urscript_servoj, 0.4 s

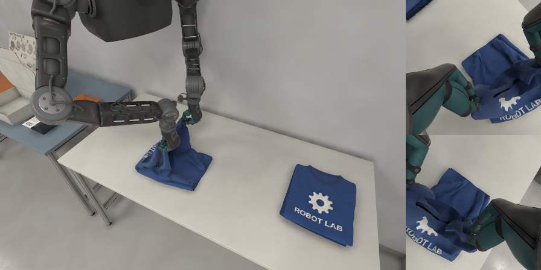R joints 41 35 -93 103 48 -75 55, 258 -98 1024, -64 -24 -73, 68 26 -68, 0, tips 17 42 123, 22 52 126, 3 46 125, -12 46 122. L joints -15 15 -36 112 8 -94 60, 211 61 1032, -63 -24 -74, -69 -25 68, 0, tips 16 -37 125, 22 -49 125, 4 -47 125, -13 -47 122. Torso joints 708. Base. Camera 897 -450 1745, -53 49 -69, 68 73 0
servoj([0.7205, 0.6080, -1.6200, 1.8007, 0.8318, -1.3117, 0.9615]) # right
rq_move(255) # right
set_thumb([0.017, 0.042, 0.123]) # right
set_index([0.022, 0.052, 0.126]) # right
set_middle([0.003, 0.046, 0.125]) # right
set_ring([-0.012, 0.046, 0.122]) # right
servoj([-0.2592, 0.2647, -0.6355, 1.9605, 0.1388, -1.6408, 1.0429]) # left
rq_move(255) # left
set_thumb([0.016, -0.037, 0.125]) # left
set_index([0.022, -0.049, 0.125]) # left
set_middle([0.004, -0.047, 0.125]) # left
set_ring([-0.013, -0.047, 0.122]) # left
set_torso([0.708])
set_base([0.000, 0.000, 0.0000])

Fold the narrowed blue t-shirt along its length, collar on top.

servoj([0.7290, 0.5862, -1.6087, 1.7471, 0.8687, -1.3132, 0.9228]) # right
set_thumb([0.020, 0.074, 0.105]) # right
set_index([0.018, 0.026, 0.113]) # right
set_middle([0.005, 0.035, 0.118]) # right
set_ring([-0.012, 0.047, 0.122]) # right
servoj([-0.2371, 0.2637, -0.6105, 1.9281, 0.1764, -1.6410, 1.0176]) # left
set_thumb([0.020, -0.075, 0.104]) # left
set_index([0.018, -0.025, 0.113]) # left
set_middle([0.005, -0.036, 0.119]) # left
